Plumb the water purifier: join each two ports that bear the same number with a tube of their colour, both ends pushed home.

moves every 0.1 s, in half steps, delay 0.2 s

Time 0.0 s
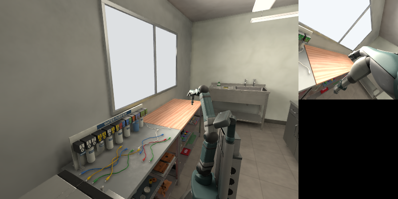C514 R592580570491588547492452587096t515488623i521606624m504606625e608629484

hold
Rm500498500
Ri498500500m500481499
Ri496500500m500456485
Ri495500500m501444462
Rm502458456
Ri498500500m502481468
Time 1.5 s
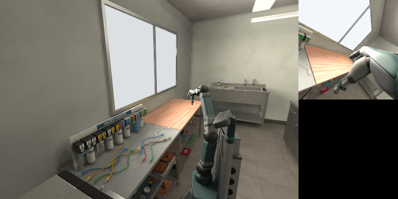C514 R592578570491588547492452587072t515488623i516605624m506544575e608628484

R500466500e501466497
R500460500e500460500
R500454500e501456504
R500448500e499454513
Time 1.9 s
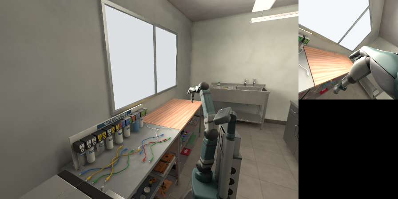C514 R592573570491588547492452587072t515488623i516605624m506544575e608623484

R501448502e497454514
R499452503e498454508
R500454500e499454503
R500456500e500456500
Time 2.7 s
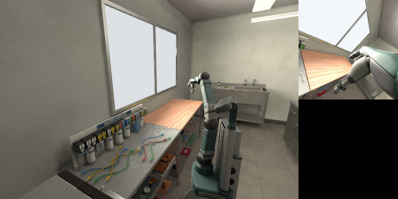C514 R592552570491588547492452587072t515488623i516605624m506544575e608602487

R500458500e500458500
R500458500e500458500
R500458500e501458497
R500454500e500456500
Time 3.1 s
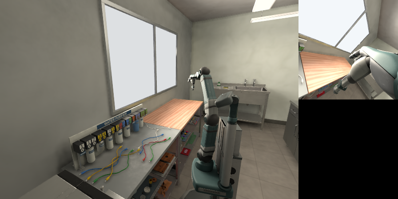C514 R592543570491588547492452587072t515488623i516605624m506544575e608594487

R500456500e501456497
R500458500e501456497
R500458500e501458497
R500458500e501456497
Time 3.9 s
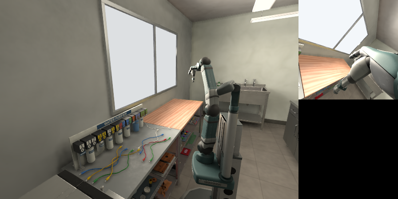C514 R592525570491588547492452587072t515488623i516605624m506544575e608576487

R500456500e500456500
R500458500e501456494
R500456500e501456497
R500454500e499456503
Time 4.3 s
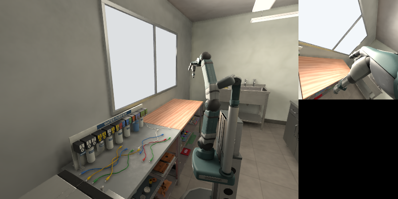C514 R592516570491588547492452587072t515488623i516605624m506544575e608567487

R499456503e500456500
R500458500e501456497
R500456500e501456497
R500454500e499456503
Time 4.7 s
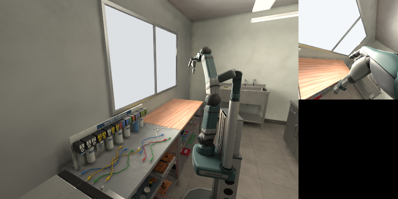C514 R592508570491588547492452587072t515488623i516605624m506544575e608560487

R500454500e501456502
R500456500e500456500
R500456500e500456500
R500458500e501456497
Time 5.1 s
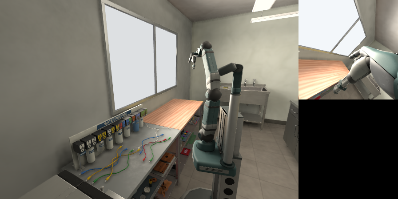C514 R592498570491588547492452587072t515488623i516605624m506544575e608549487

R500458500e501456497
R500456500e500456500
R500456500e499456498
R501460502e500456493
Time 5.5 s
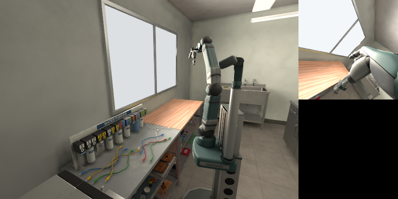C514 R592489570491588547492452587072t515488623i516605624m506544575e608540487

R500464500e502458484
R500470500e503464483
R500478500e500474490
R500484500e501484497
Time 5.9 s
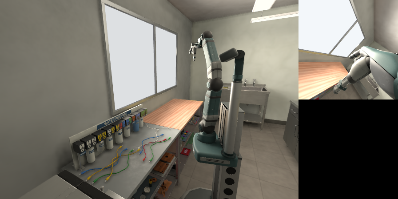C514 R592482570491588547492452587072t515488623i516605624m506544575e608533485

hold
hold
hold
hold
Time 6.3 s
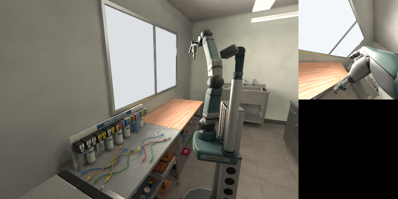C514 R592480570491588547492452587072t515488623i516605624m506544575e608529484

hold
R500492500e499492503
R500482500e501482502
R499470503e500470500
R501460502e500460500
R500450500e500454507
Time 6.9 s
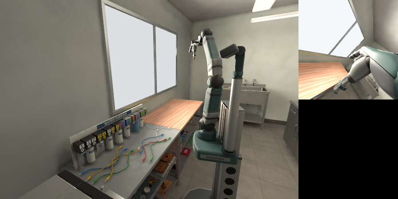C514 R592477570491588547492452587072t515488623i516605624m506544575e608526484

R500442500e496452519
R500448500e498454516
R500454500e499456506
R500460500e501458494
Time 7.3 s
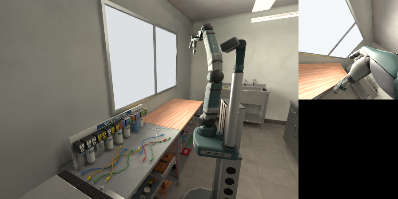C514 R592468570491588547492452587072t515488623i516605624m506544575e608519486

R500456500e501456497
R500456500e500456500
R500458500e500456500
R500458500e500458500
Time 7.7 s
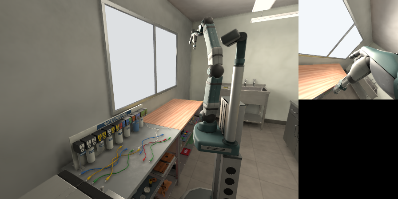C514 R592458570491588547492452587072t515488623i516605624m506544575e608507487

R500458500e501458497
R498456501e500456500
R500456500e500456500
R500456500e500456500
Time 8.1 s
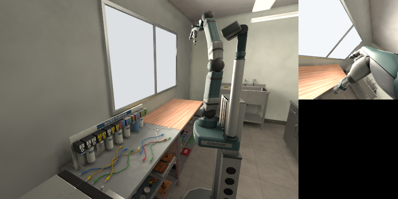C514 R592450570491588547492452587072t515488623i516605624m506544575e608499487

R500456500e500456500
R500456500e500456500
R501456502e500456500
R501456502e501456497
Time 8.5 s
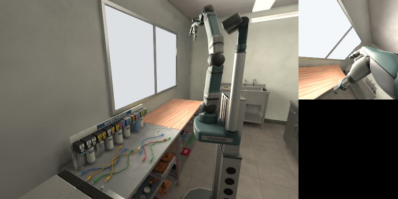C514 R592442570491588547492452587072t515488623i516605624m506544575e608492487

R500460500e502456492
R500468500e502460482
R500478500e503470483
R500488500e502484492
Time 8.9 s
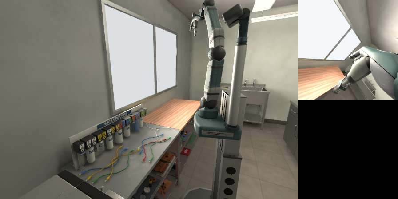C514 R592432570491588547492452587072t515488623i516605624m506544575e608481485

Re500496500
hold
hold
hold
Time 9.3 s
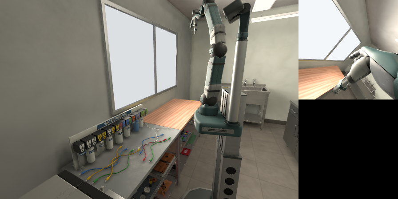C514 R592430570491588547492452587072t515488623i516605624m506544575e608479484

E501507
R500500500 E503530
E506562
E508591
E510604
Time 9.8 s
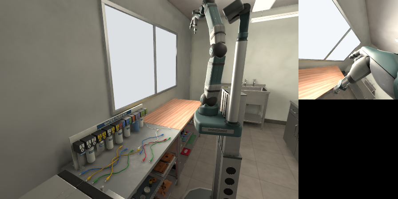C514 R592430570491588547492452587072t515488623i516605624m506544575e608479484

E509595
E506565
hold
hold
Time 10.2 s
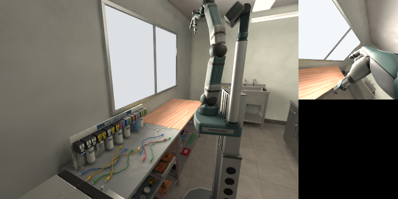C514 R592430570491588547492452587072t515488623i516605624m506544575e608479484

hold
hold
hold
hold
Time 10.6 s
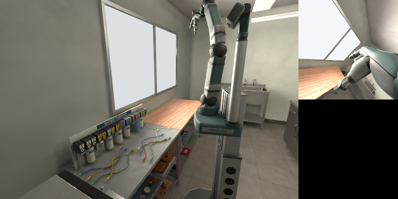C514 R592430570491588547492452587072t515488623i516605624m506544575e608479484

hold
B500500506
B500500516
B500500530
B500500542
B500500554
R499500498 B500500564
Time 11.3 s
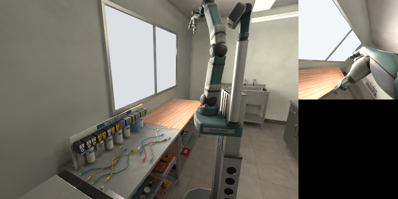C514 R588430568488588547487452587072t515488623i516605624m506544575e609479483

B500500572
B500500577
R498498501 B500500580
B500500582
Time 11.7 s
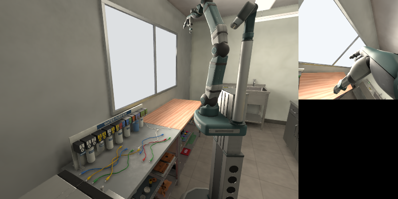C514 R576430561480588544471452583072t515488623i516605624m506544575e612479481

B500500582
R500500500500500500500 B500500579
B500500574
B500500566
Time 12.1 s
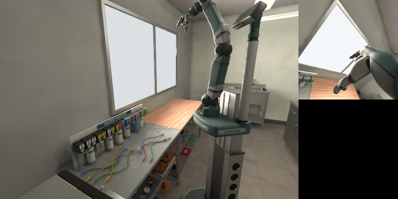C514 R562430549470588538453452574072t515488623i516605624m506544575e616479480

B500500557
B500500546
B500500534
B500500521
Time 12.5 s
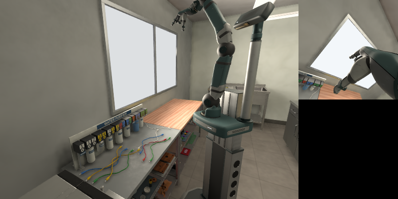C514 R554430538464588532440452564072t515488623i516605624m506544575e619479479

R500500502 B501500508
B510500499
B526500495
B542500492
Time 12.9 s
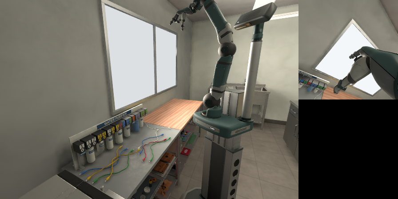C514 R552430534462588530437452561072t515488623i516605624m506544575e618479479

B553500491
B556499490
B553499491
B542500493
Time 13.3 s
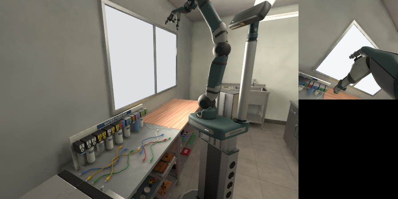C514 R536430528463588531438452562072t515488623i516605624m506544575e600479471

B526500497
B510500496
B501500491
B499500481
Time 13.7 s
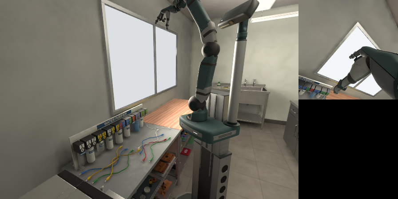C514 R522430523464588532439452564072t515488623i516605624m506544575e589479466

R500500500500500500500 B499500467
B500500455
B500500445
R504500504 B500500437
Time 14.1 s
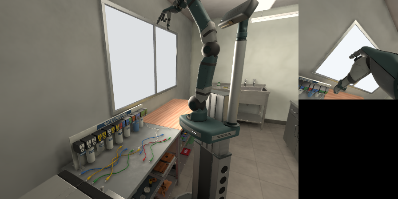C514 R526430528466588534444452567072t515488623i516605624m506544575e588479466

B500500429
B500500423
R498500500500500500500 B500500419
B500500417
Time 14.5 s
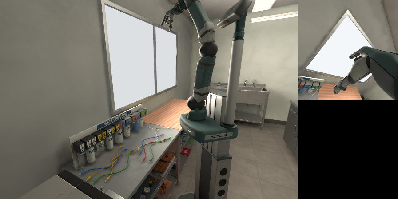C514 R536430539473588540457452577072t515488623i516605624m506544575e584479467

B500500417
B500500419
B500500423
B500500428
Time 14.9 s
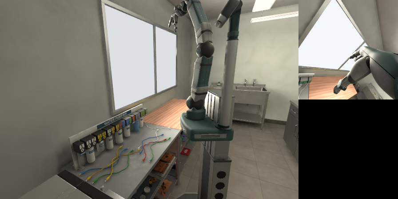C514 R550430551483588545476452585072t515488623i516605624m506544575e581479469

B500500435
B500500444
B500500455
B500500466
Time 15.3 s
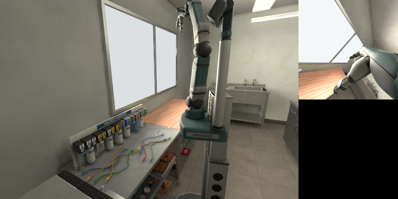C514 R564430557492588547494452588072t515488623i516605624m506544575e578479471

R500500500 B500500478
B500500489
R499500498
hold
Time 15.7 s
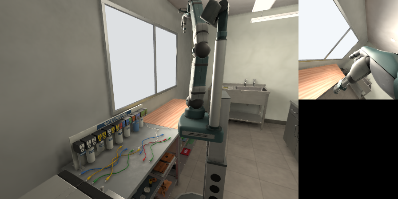C514 R570430559496588548501452588072t515488623i516605624m506544575e577479472

hold
hold
hold
hold
